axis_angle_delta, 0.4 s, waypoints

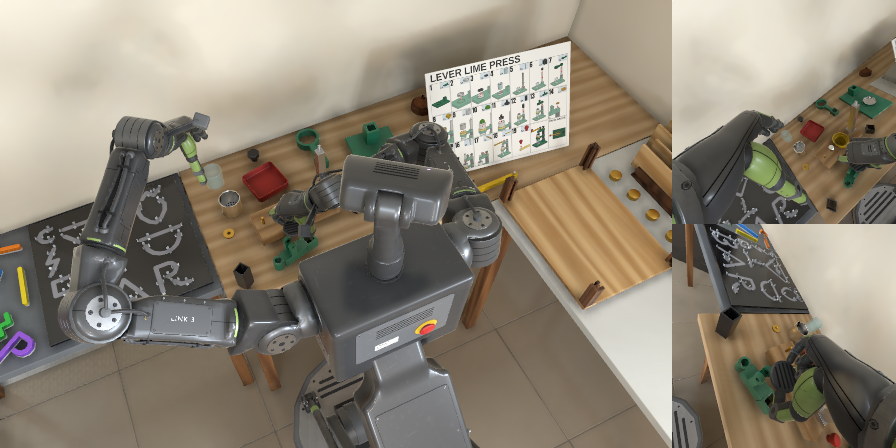R 345 75 117, 1 0 -100, 76 65 1, 27, tips 16 18 107, 16 77 108, 6 45 64, -10 43 57, -22 42 52. L 398 229 411, -7 -25 -96, -96 27 0, 96, tips 15 12 123, 21 -106 124, 4 -106 125, -13 -107 122, -28 -104 102. Base. Camera -429 274 1309, 52 -21 -83, -41 -91 -3

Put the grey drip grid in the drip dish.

right position: 2.9 -14.0 0.3; rotation: -0.64 0.76 0.11 0.5; gripper: 1.2; thumb: 0.0 0.7 -0.2; index: 0.1 -0.9 -0.3; middle: 0.0 0.0 0.0; ring: 0.0 0.0 0.0; little: 0.0 0.0 0.0
left position: 0.0 0.0 0.0; rotation: 1.00 -0.03 0.00 0.1
base: 0.0 0.0 0.0
